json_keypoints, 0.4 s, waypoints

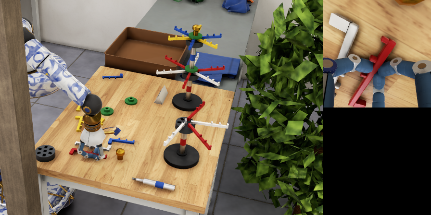R 503 -283 -1, 0 7 -100, -2 -100 -7, 6, tips 0 -15 132, 6 6 130, -6 7 130. Base. Camera 1036 -1544 1132, -18 82 -55, 96 27 7
{"arm": {"points": [502.8, -291.9, 118.6, 503.0, -270.7, -0.2, 502.5, -296.3, -2.0], "thumb": [0.0, -14.8, 131.6], "index": [6.2, 6.4, 130.5], "middle": [-6.0, 6.6, 130.0]}, "base": [0.0, 0.0, 0.000]}

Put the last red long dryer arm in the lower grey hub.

{"arm": {"points": [502.9, -291.9, 125.1, 503.0, -273.3, 6.2, 502.6, -293.5, 4.7], "thumb": [0.0, -2.4, 124.8], "index": [-4.1, -2.4, 120.1], "middle": [4.0, -2.4, 120.9]}}
